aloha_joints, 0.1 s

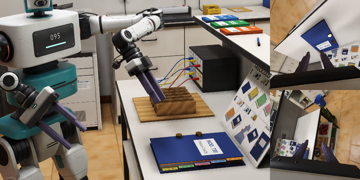R joints 48 83 -56 132 -125 43 109, 494 -259 213, 70 31 -65, -45 -51 -73, 60. L joints 95 39 -95 119 -124 84 -79, 528 137 221, 60 4 -80, -26 96 -14, 45. Torso joints 380. Base. Camera 1426 -1101 786, -60 73 -33, 78 62 -4
[1.663, 0.673, -1.658, 2.081, -2.166, 1.461, -1.373, 0.35, 0.840, 1.448, -0.974, 2.302, -2.178, 0.759, 1.909, 0.47, 0.380, 0.000, 0.000, 0.000]

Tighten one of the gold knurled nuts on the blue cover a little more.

[1.688, 0.547, -1.646, 2.150, -2.251, 1.620, -1.132, 0.35, 0.840, 1.448, -0.974, 2.301, -2.178, 0.758, 1.909, 0.47, 0.380, 0.000, 0.000, 0.000]
